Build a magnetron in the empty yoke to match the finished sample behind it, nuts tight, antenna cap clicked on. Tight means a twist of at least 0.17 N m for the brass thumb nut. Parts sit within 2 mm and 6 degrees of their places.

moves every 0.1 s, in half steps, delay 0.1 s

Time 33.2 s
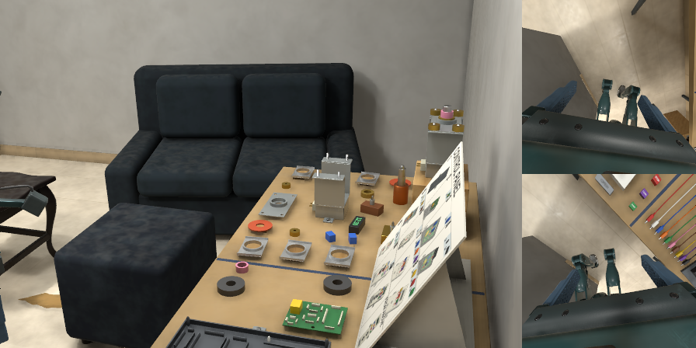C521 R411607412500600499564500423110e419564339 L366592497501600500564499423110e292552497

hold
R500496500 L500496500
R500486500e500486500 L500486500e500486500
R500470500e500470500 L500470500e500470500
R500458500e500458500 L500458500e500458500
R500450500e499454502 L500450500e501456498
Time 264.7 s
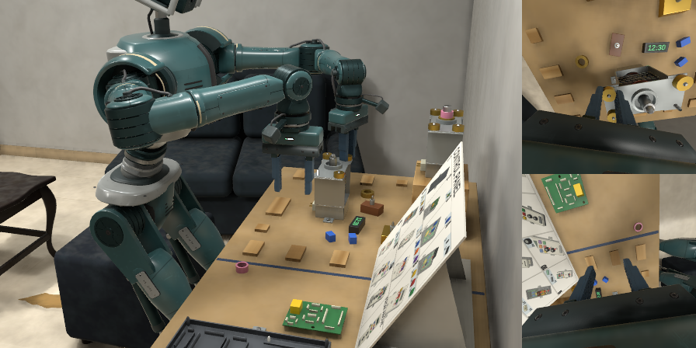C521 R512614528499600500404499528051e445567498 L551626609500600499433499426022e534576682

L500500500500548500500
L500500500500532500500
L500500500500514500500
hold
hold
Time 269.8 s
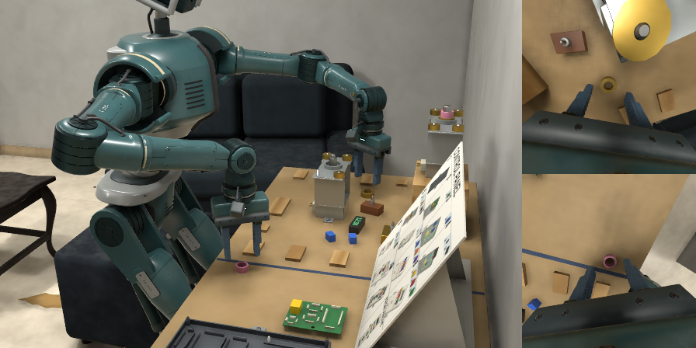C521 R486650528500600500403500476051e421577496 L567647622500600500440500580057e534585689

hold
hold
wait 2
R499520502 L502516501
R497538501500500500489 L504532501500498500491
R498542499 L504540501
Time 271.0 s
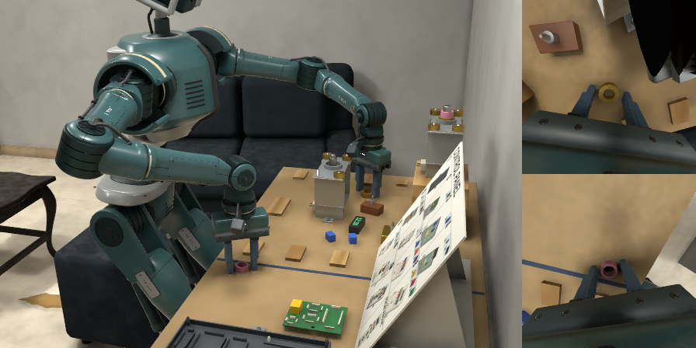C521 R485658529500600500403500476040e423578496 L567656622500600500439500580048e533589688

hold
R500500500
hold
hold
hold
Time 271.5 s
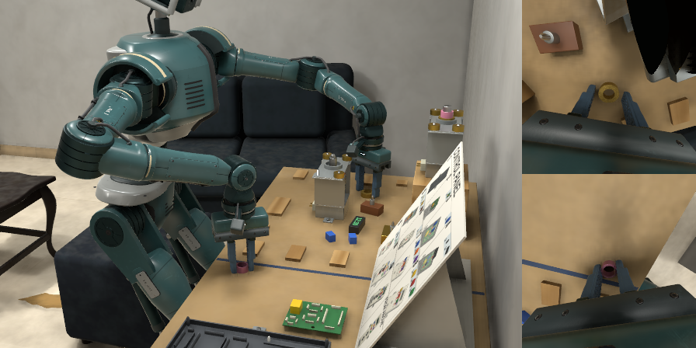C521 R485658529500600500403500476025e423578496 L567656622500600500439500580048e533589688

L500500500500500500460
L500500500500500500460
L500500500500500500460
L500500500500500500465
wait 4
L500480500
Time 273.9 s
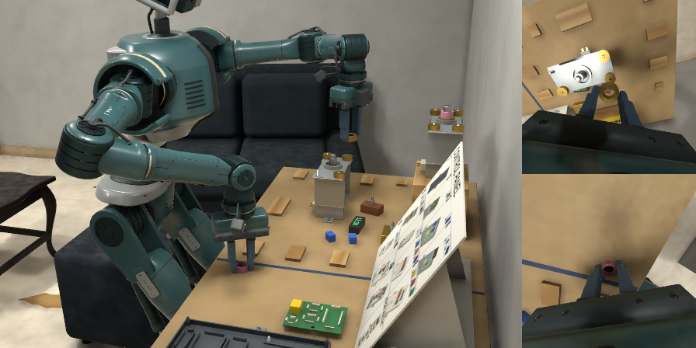C521 R485658529500600500403500476025e423578496 L550609605500600500581500558034e534567677

L465490464500592500500
L467500466499590502500
L471518472499578502500
L477534478499560502500
L487542488500534500500
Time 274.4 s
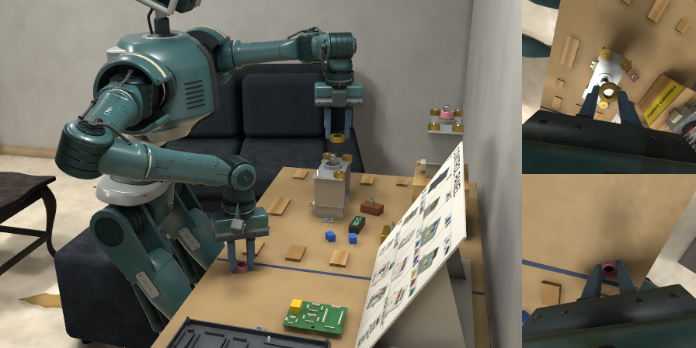C521 R485658528500600500403500476025e423578496 L542609597500600500599500489034e533567671

L495538494500514500500
L500524500
hold
hold
hold
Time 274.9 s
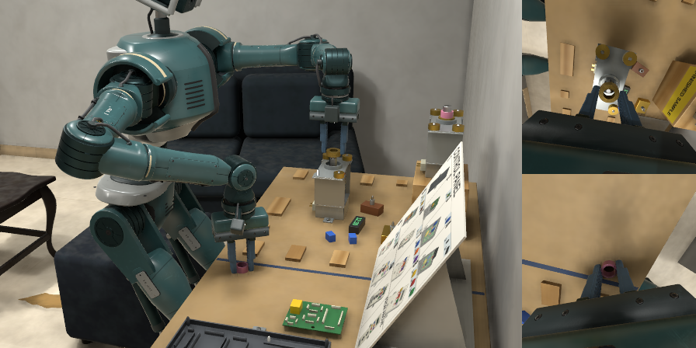C521 R485658528500600500403500476025e423578496 L541617596500600500596500473034e533571670

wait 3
L500500500
L500502500
L500506500
L498510499
L500510500
L500510500
L500512500
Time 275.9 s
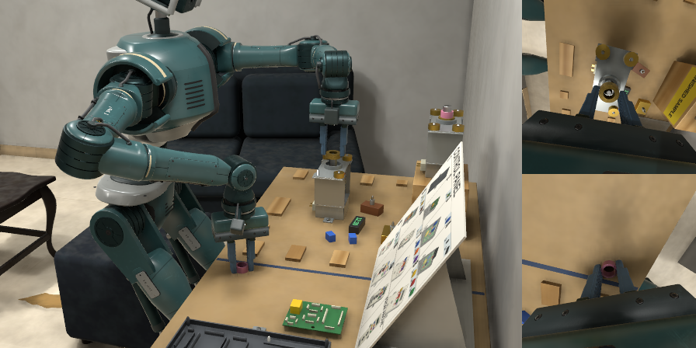C521 R485658528500600500403500476025e423578496 L541618596500600500596500474034e533572670

L500512500
L500512500
L500512500
L500512500
L500510500
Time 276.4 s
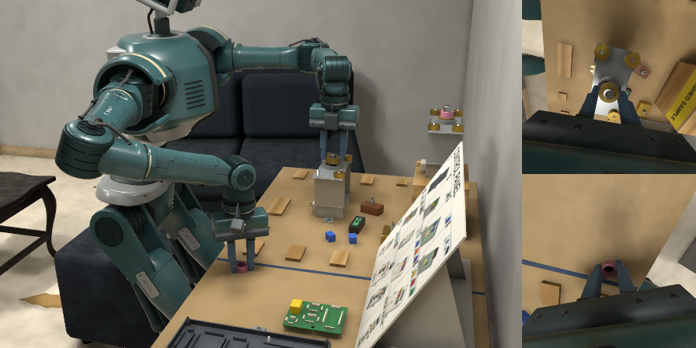C521 R485658529500600500403500476025e423578496 L541621596500600500596500474034e533574670

L500510500
L500512500
L500512500
L500510500
L500500500
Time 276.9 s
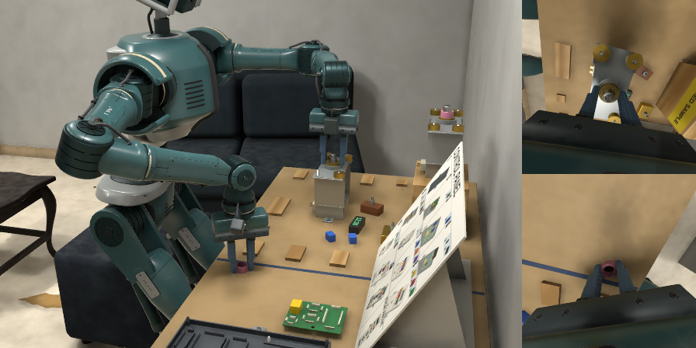C521 R485658529500600500403500476025e423578496 L541624596500600500596500474034e533575671

hold
hold
hold
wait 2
L500500500500500500512
hold
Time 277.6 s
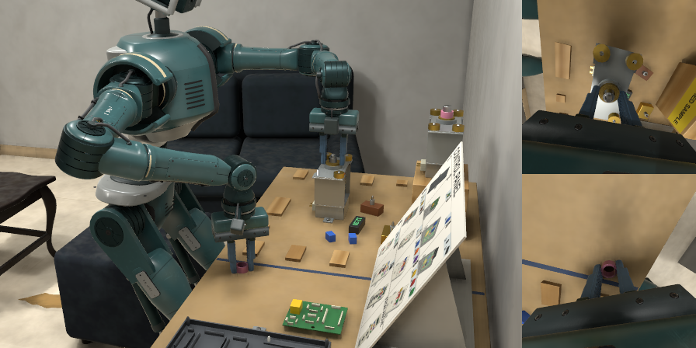C521 R485658529500600500403500476025e423578496 L541624596500600500596500474034e533575671

hold
hold
hold
R500484500 L500486500
R500464500 L500464500
R507434511500502500500 L500442508500504500500
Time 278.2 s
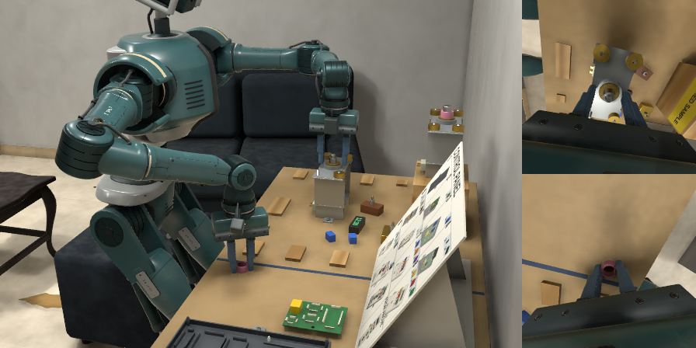C521 R485656528500600500403500476025e422578496 L541622596500600500596500474046e533573670

R516408522500504500500 L500432521500506500500
R534402544500510500500 L501428551500514500500
R552412567500514500500 L501430582500522500500e503456578
R567430586501518503500 L501436605500528500500e497452602
R575446595501520503500 L499442617502532501500e488450612
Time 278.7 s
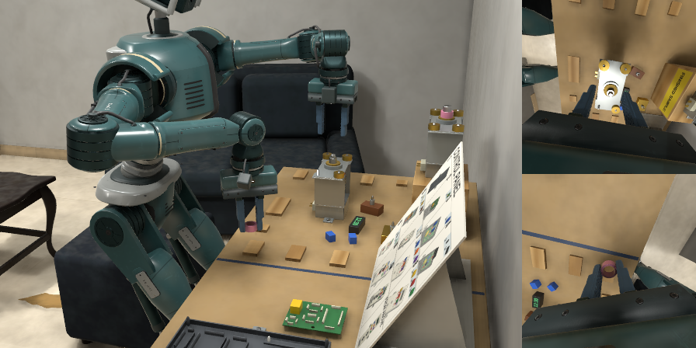C521 R494634539500600500401500484025e437574497 L541604609500600499592499462046e533563686

R578458598500522500500 L498448621501534503500e479460613
R578464598501522498500e626474546 L500450621501534503503e469462612
R578466600501522498500 L500452621501534503500e462470608
R578468600501522498500 L500452621502534501500e453472605
R576468599503522499500 L499452623502534501500e445478600
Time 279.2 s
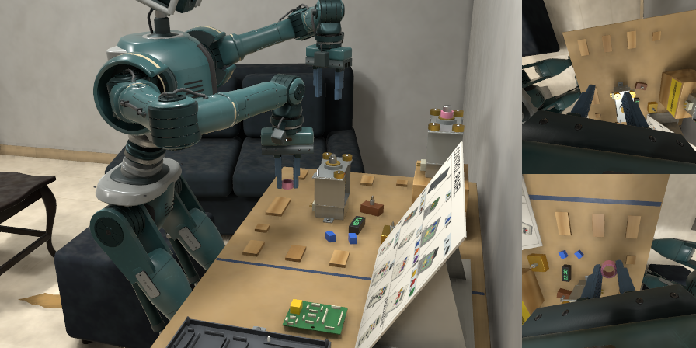C521 R513624563499600500400499502025e464569506 L540591637500600499578499438049e527555709

R573470594503520499500 L498452621501534503500e440480592
R571474589501518498500 L498454615501532503500e436480583
R566478584500518500500 L499456609501530503500e438486571
R558486570501516498500 L500466586501524503500e450492551
R550496560501514498500 L500476561502518501500e467496532
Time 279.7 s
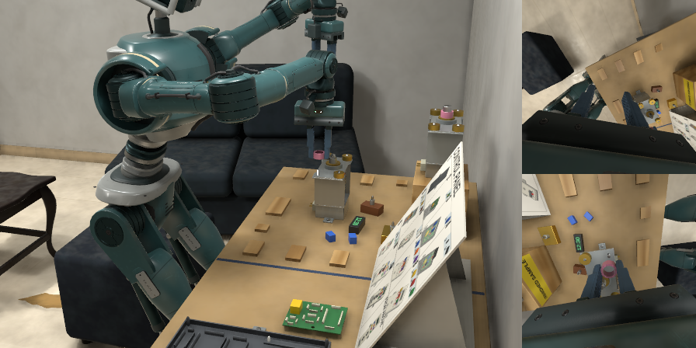C521 R533616589499600500402499522025e490564531 L540578671500600499554500416049e509549735

R534510540501508498500 L499486531
R515522517
R506520502 L502500501500500500500
hold
R500502500500502500500
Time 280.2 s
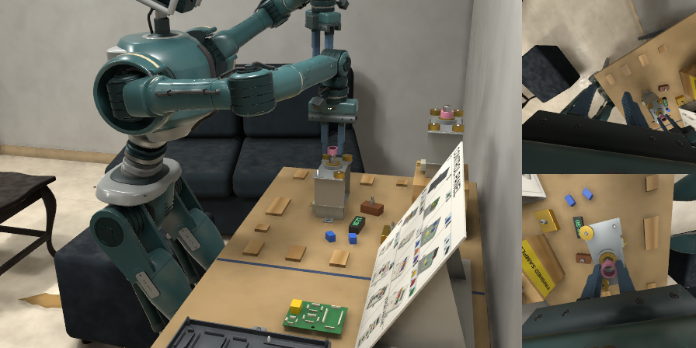C521 R539619596500600500404500527025e494565537 L540575676500600500549500413049e507549738

hold
R500502500500500500500
hold
hold
hold
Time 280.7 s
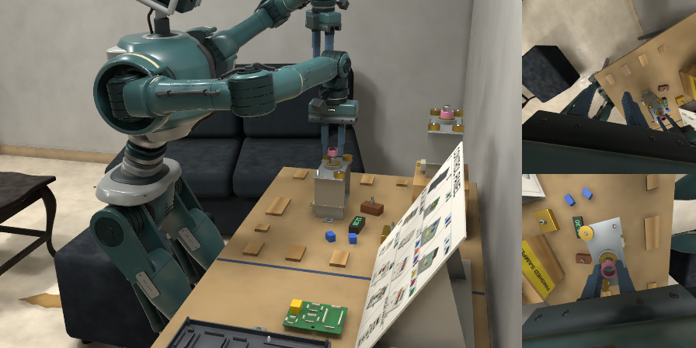C521 R539619596500600500404500528025e494565537 L540575676500600500549500413049e507549738

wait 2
R501502498
R501506498
R500510500
R500512500
R500510500
R500500500
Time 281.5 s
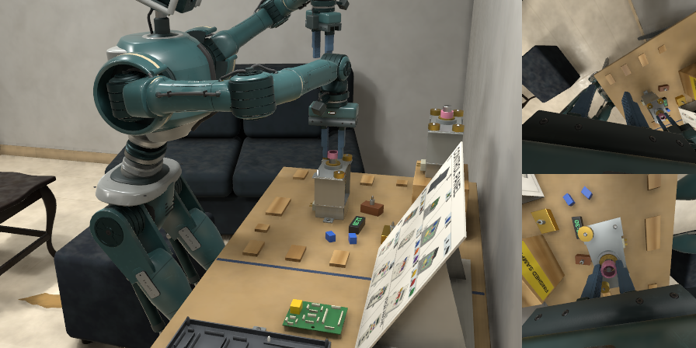C521 R539622596500600500404500528025e494566537 L540575676500600500549500413049e507549738

hold
hold
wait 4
R500498500
R501498498
R501498498
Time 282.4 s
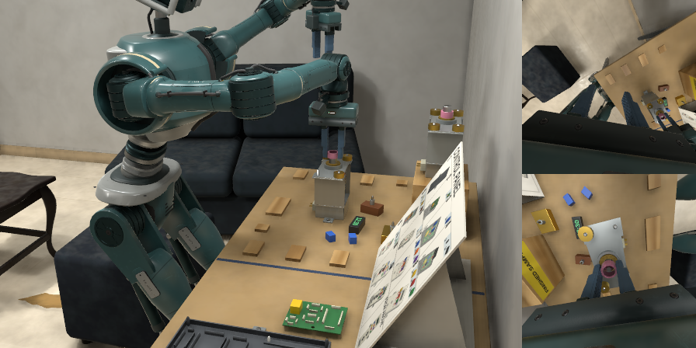C521 R539621596500600500404500527025e494566537 L540575676500600500549500413049e507549738

hold
R500502500
R500506500
R500510500
R500510500
R500510500
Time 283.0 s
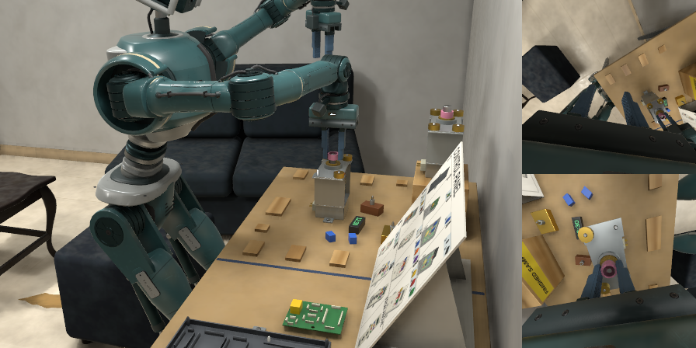C521 R540622596500600500404500528025e494566536 L540575676500600500549500413049e507549738

R500510500
R500510500
R500510500
R500508500
hold
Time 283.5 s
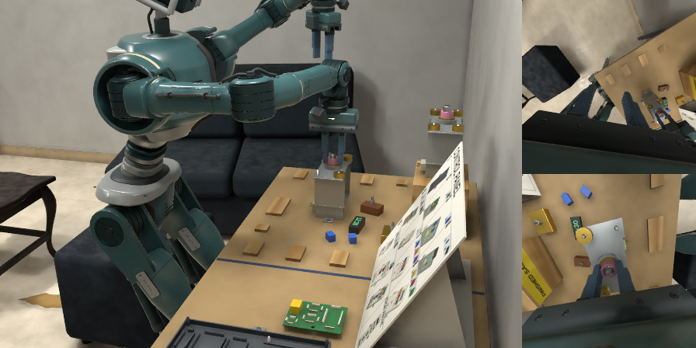C521 R540624596500600500404500528025e494568536 L540575676500600500549500413049e507549738

R500500500
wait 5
R500500500500500500513
hold
hold
hold
R500498500
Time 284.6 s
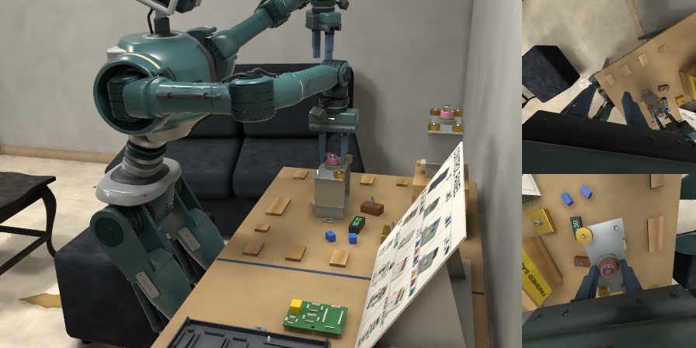C521 R540624596500600500404500527038e494568536 L540575676500600500549500413049e507549738

R500482500
R500462500
R504452495499500497500
R511452485498500493513
R528462465496500486500
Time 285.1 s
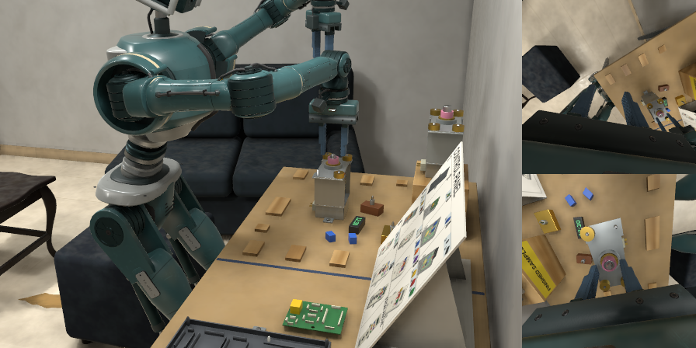C521 R540617595501600499404502527038e493563536 L540575676500600500549500413049e507549738

R545476443493500477529
R562490423490500465500
R572498411490500459527
R576506406488500457500
R576512406487500456523
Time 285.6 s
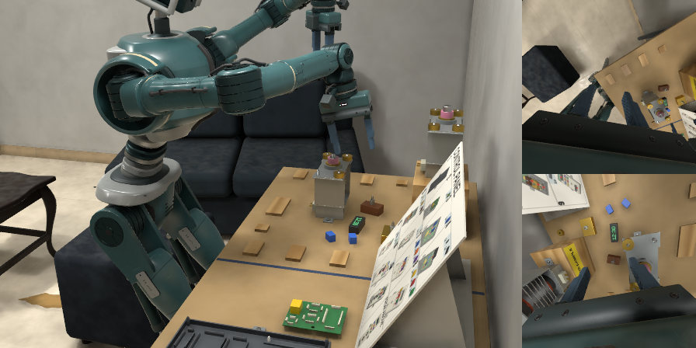C521 R555612577529595492408530526080e487562526 L540575676500600500549500413049e507549738

R572514410487500456500
R567518414487500456515
R559524426488500458500
R548530440490500465503
R533532460493500475500
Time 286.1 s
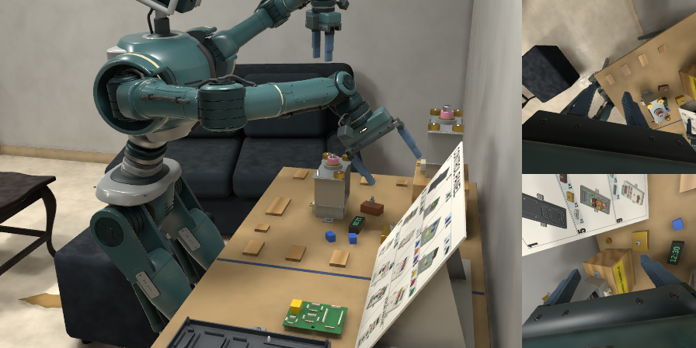C521 R572617555562576482427565521110e480569517 L540575676500600500549500413049e507549738

R517530478496500486500
R507520492
hold
R500500500501500498500
hold
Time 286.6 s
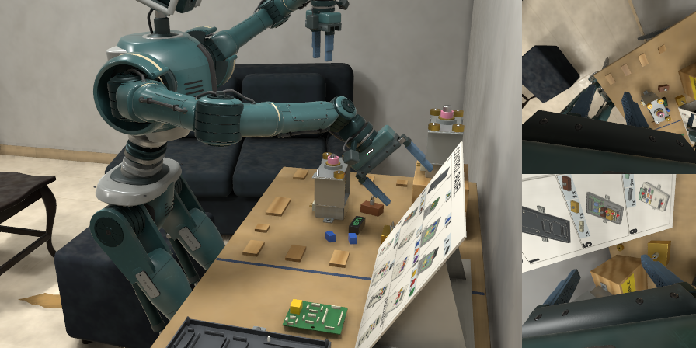C521 R576622551569570480433572519110e479573517 L540575676500600500549500413049e507549738

hold
hold
L500502500
L500506500
Re501498503 L500510500e500510500
Re501502503 L500514500e500516500
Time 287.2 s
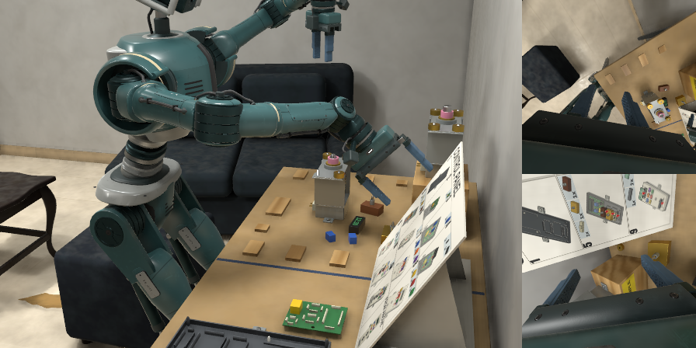C521 R576622551569569481433572519110e479573516 L540576676500600500549500413049e507550738

Re500506500 L500516500e501518498
R500498500e500510500 L500518500e500520500
R500498500e500512500 L500522500e500524500
Re498514499 L500526500e500528500
Re498516499 L500530500e500530500
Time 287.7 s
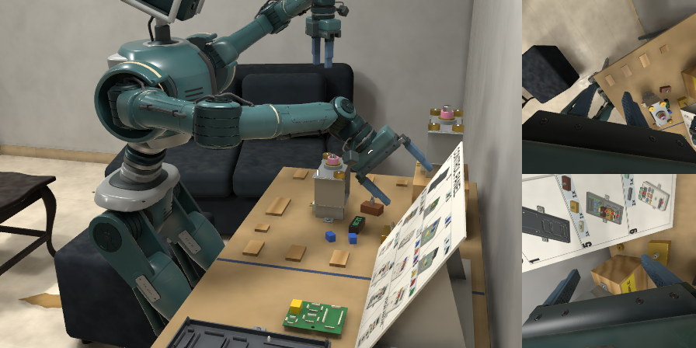C521 R576622551569569481433572519110e479575516 L540581676500600500549500413049e507556738

Re498518499 L500534500e500532500
R500498500e497518501 L500536500e500536500
Re497522501 L500538500e500538500
Re497522501 L500538500e500540500
Re499522502 L500540500e500540500
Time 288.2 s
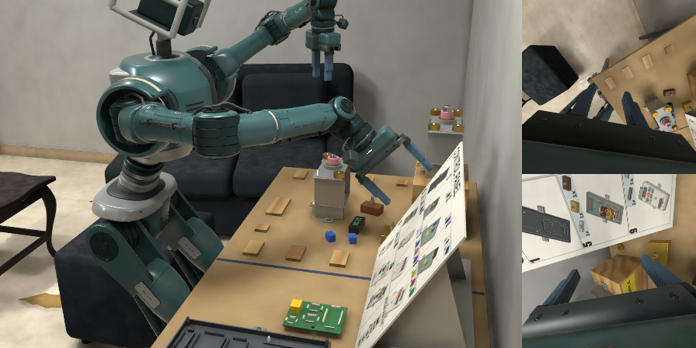C521 R576622551569570481433572519110e478580516 L540590676500600500549500413049e507564738

Re499522502 L500544500e500542500
Re499522504 L500546500e499542502
Re499522504 L500546500e499542502
Re499524504 L500546500e499544502
Re499524504 L500546500e500544500
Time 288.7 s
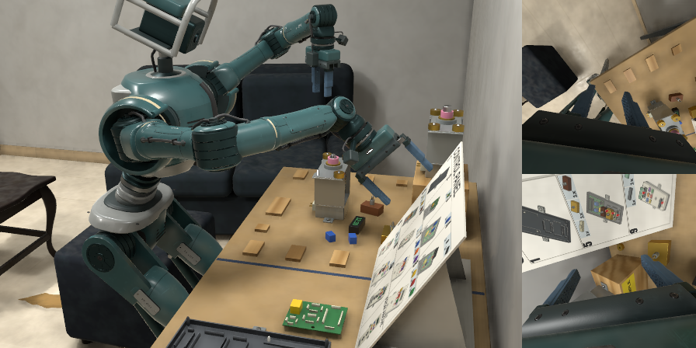C521 R576622551569569481433572519110e478585517 L540602676500600500549500413049e507575738

Re499526504 L500544500e500544500
Re501524504 L500542500e500542500
Re500524506 L500540500e500540500
Re500524506 L500540500e500542500
Re500524506 L500540500e500542500
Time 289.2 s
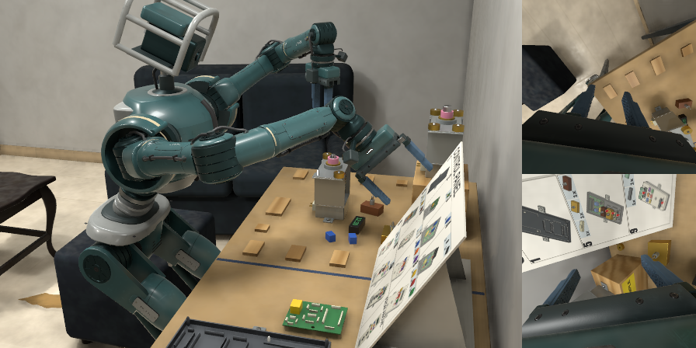C521 R576622551569569481433572519110e477593518 L540614676500600500549500413049e507589738

Re500524506 L500542500e500542500
R499500502e500524506 L500540500e500540500
Re500524508 L500538500e500540500
Re500524508 L500536500e501540498
Re501526509 L500534500e501538498
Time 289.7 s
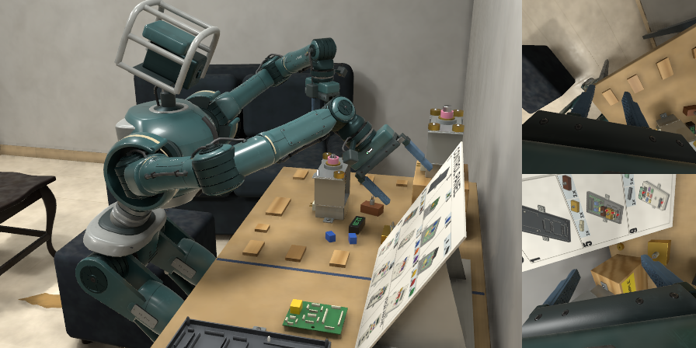C521 R576622551569570481433572519110e477600520 L540625677500600500549500413049e507600738

Re501522509 L500530500e501534498
Re500518508 L500528500e501530498
Re500514506 L500524500e500524500
Re501512504 L500520500e500520500
R498502499e501510504 L500518500e500518500
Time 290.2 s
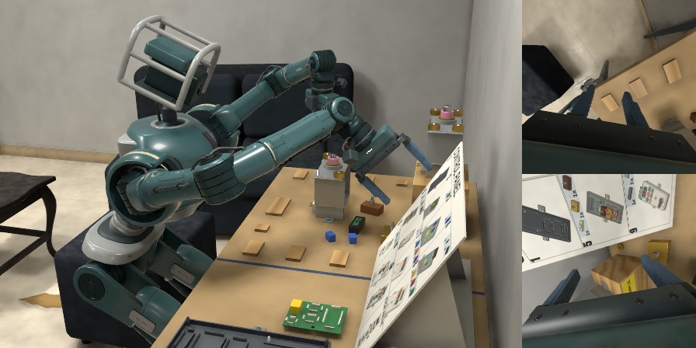C521 R576622551569569481433572519110e478604522 L540632676500600500549500413049e507606738

Re499508502 L500516500e500514500
L500510500e500510500
L500506500
hold
hold
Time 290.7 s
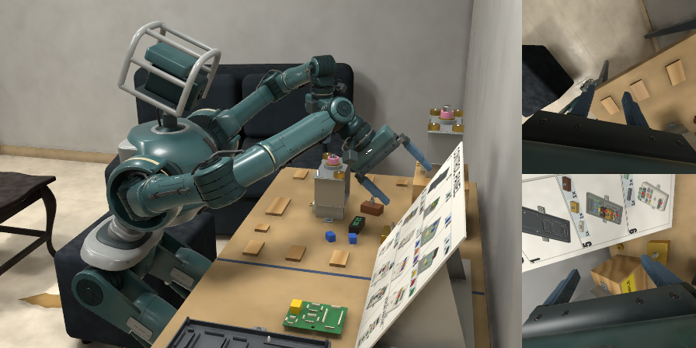C521 R576622551569570480433572519110e478606523 L540635676500600500549500413049e507609738

R504504499
R508508500500502500500
R513512500
R517516499500504500500
R522522496500504500500 L500500500
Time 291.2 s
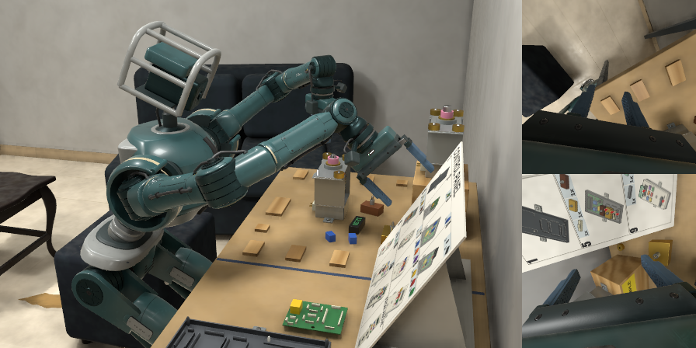C521 R577623551569569480433572520110e479606524 L540635676500600500549500413049e507609738

R526528498501504498500
R530528499499504497500
R532528499499504497500
R530532499499502496500
R530532497497500495500
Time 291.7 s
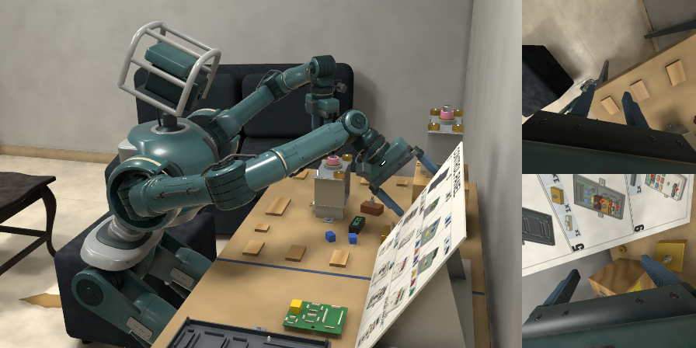C521 R585630550569569477435573522110e483609527 L540635676500600500549500413049e507609738

R528530496496500492500
R525526500494500492500
R521524500495498490500
R518522502493498489500
R513516500494498492500
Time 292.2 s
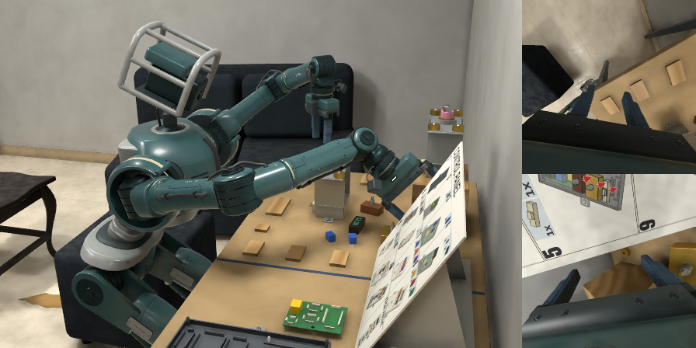C521 R592638550574562475441578518110e486614528 L540635676500600500549500413049e507609738

R508510502497498495500
hold
hold
hold
R502500501499500497500
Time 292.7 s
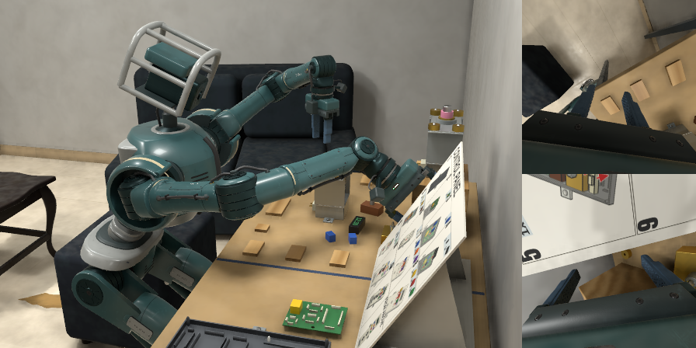C521 R594640550576559474443581516110e486615528 L540635676500600500549500413049e507609738

R506502500498498493500
R510504501497498491500
R511502499497498491500
R512500502497498491500
R513500500499498491500
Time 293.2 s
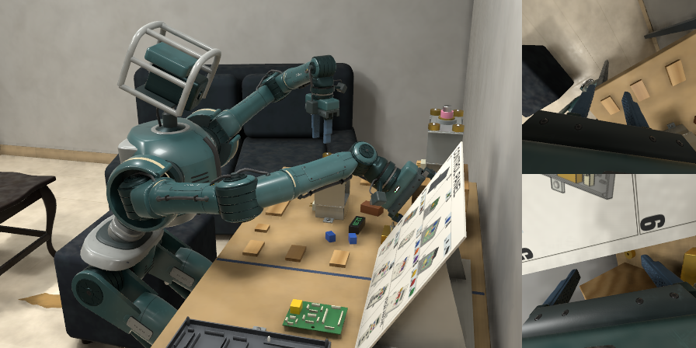C521 R596640550581552474449585513110e486617528 L540635676500600500549500413049e507609738

R512500502499498491500
R511500499499498489500
R513498500499498489500
R513498500500498492500
R512498502500498492500
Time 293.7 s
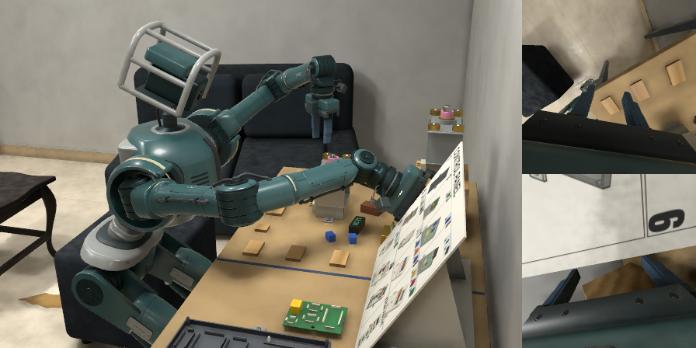C521 R599640550586545475457589512110e487619527 L540635676500600500549500413049e507609738

R511498499499498491500
R511498497499498491500
R511498497499498489500
R513498498498498487500
R513496498496498486500
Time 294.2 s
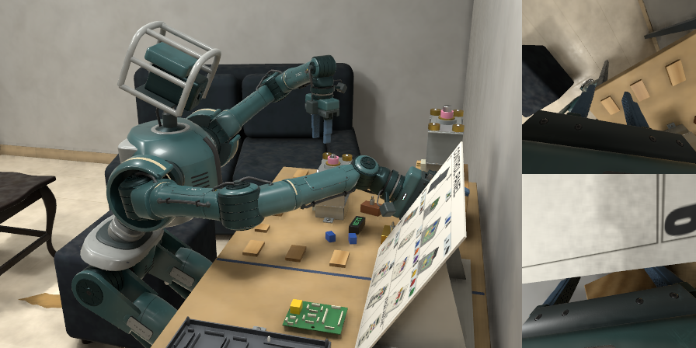C521 R602640550590538476464593511110e487621527 L540635676500600500549500413049e507609738

R511498497494498486500
R511498497497500484500
R511498497497500484500
R511498499496498486500
R509500499497498491500
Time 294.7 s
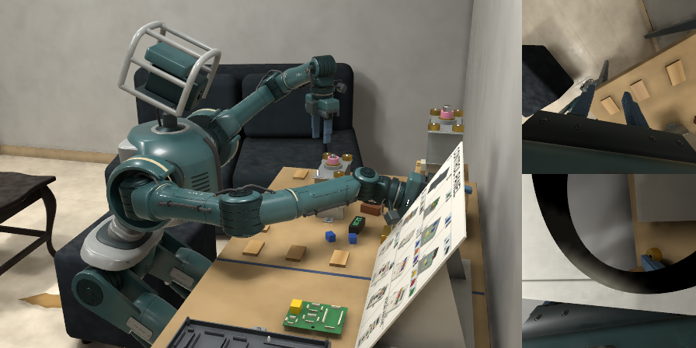C521 R606639549594523476478597506110e488625527 L540635676500600500549500413049e507609738

R504502499
R500506500
R500508500
R500508500
R500506500
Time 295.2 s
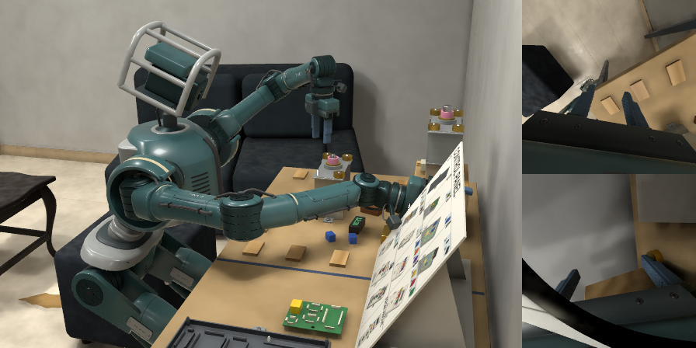C521 R606640549595521476480598506110e488627527 L540635676500600500549500413049e507609738

R500506500
R500500500
hold
R500500500500500500500
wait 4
R498502499
R497502501501500503500
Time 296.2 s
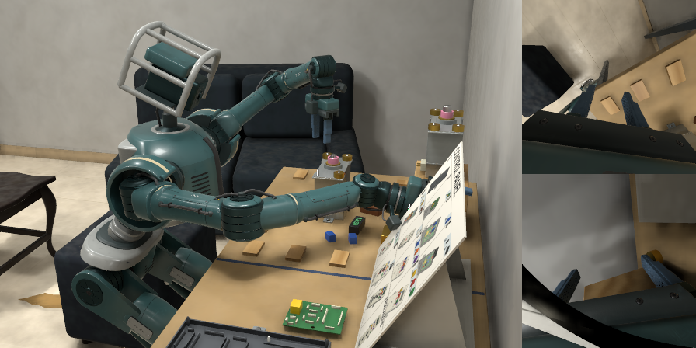C521 R606640549595521476480598505110e488627527 L540635676500600500549500413049e507609738

R496504501502500507500
R493506502503500509500
R491506501503502509500
R491506501503502511500
R491506501503502511500
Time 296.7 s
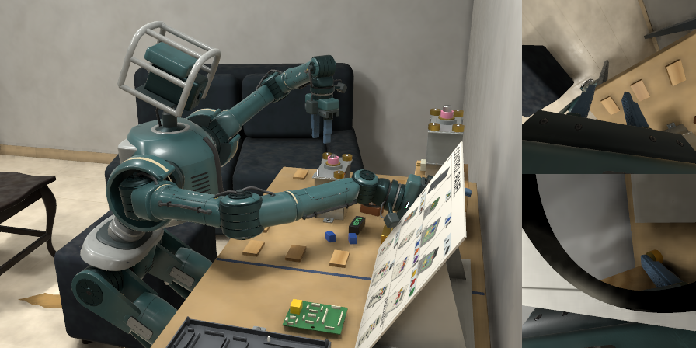C521 R605640549594526476475597507110e488625527 L540635676500600500549500413049e507609738

R491508501502500513500
R491508503504500514500
R491508501505502512500
R491508501503502511500
R493508502501500509500
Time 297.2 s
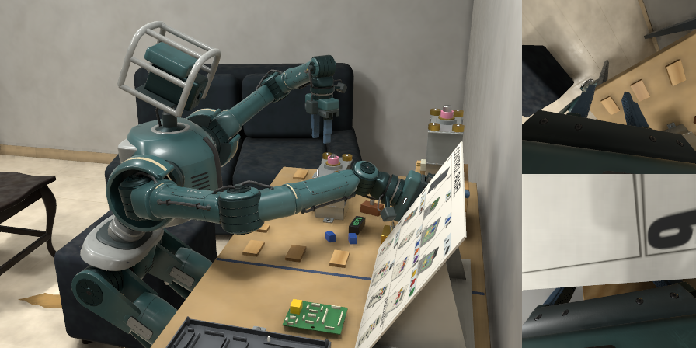C521 R602641550590537476465593510109e487622527 L540635677500600500549500413049e507609738

R496506501502500507500
hold
hold
hold
R497506501
R496506501501502504500
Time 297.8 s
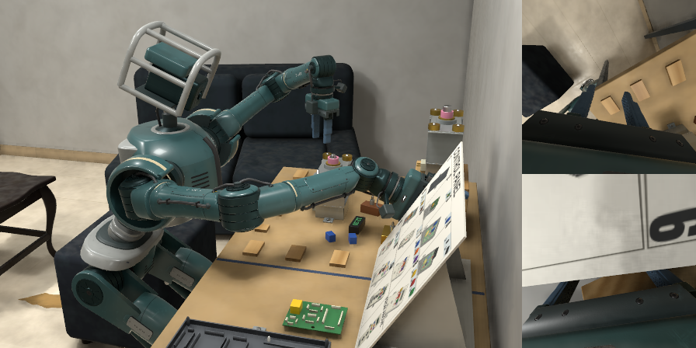C521 R601641550588540476461592511109e487621527 L540635676500600500549500413049e507609738

R493506502502502507500
R491506501501502509500
R489508501500502508500
R489506501501502509500
R487506500501502511500
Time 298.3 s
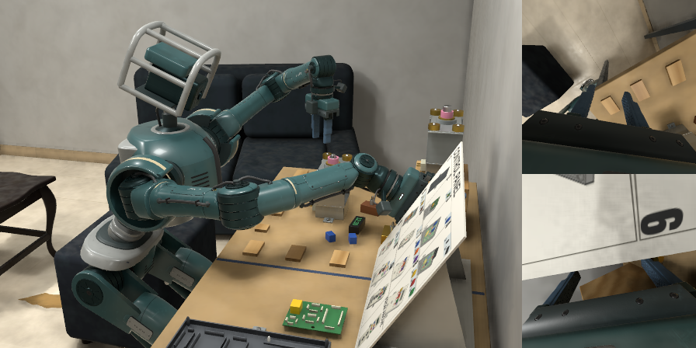C521 R599642550585546475456589512109e487620527 L540635677500600500549500413049e507609738

R487508500500504513500
R487508500500502513500
R489508501500502513500
R490508499500500513500
R491508501500500513500
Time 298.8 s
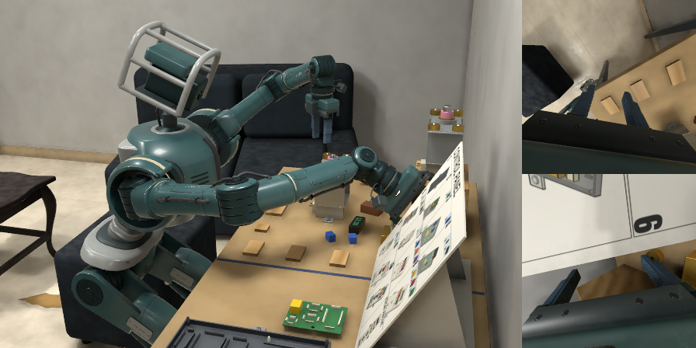C521 R596642550580553473448584513109e487618528 L540635676500600500549500413049e507609738

R492508500500500513500
R494506500499498510500
R496506501500498506500
hold
hold
